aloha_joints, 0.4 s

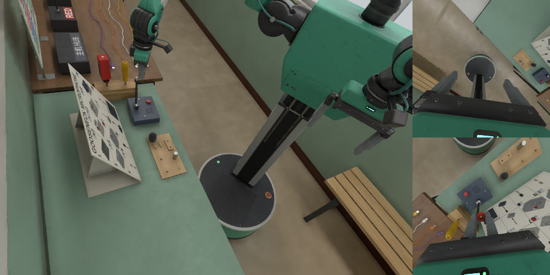R joints 10 115 -53 116 -81 43 -113, 317 -603 262, 0 0 -100, 85 52 1, 20. L joints 108 28 -83 118 112 -96 92, 421 52 536, 0 0 -100, 0 -100 0, 110. Torso joints 785. Base. Camera 919 -108 866, -63 -16 -76, -51 83 25
[1.883, 0.492, -1.442, 2.064, 1.946, -1.677, 1.611, 1.00, 0.173, 2.004, -0.916, 2.024, -1.413, 0.754, -1.981, 0.18, 0.785, 0.000, 0.000, 0.000]

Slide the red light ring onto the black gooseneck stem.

[1.883, 0.494, -1.442, 2.065, 1.946, -1.677, 1.610, 1.00, 0.196, 1.990, -0.953, 1.951, -1.363, 0.764, -2.210, 0.00, 0.785, 0.000, 0.000, 0.000]
